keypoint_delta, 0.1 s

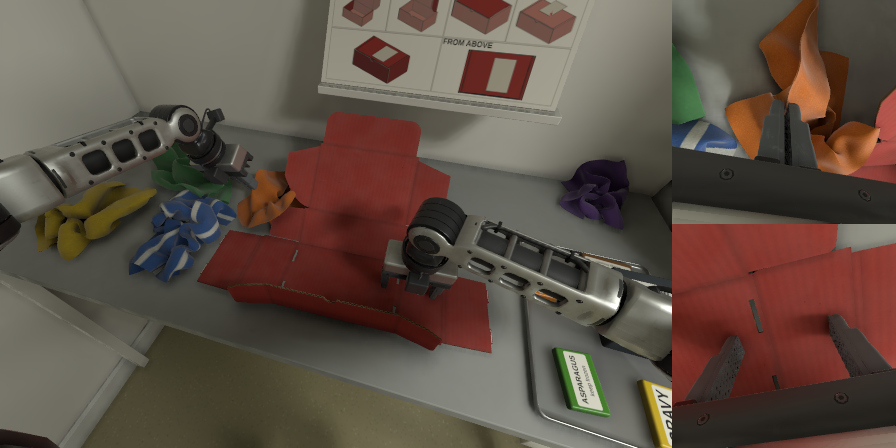R 139 502 284, 3 99 13, 97 0 -25, 80. L -195 446 517, 35 88 31, 91 -24 -34, 2. Base. Head 9 49. Camera 1358, 0 75 66, 100 0 0

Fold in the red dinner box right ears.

R500512500500500500500500500 L483490509504499499496501502 B500500500 E500500
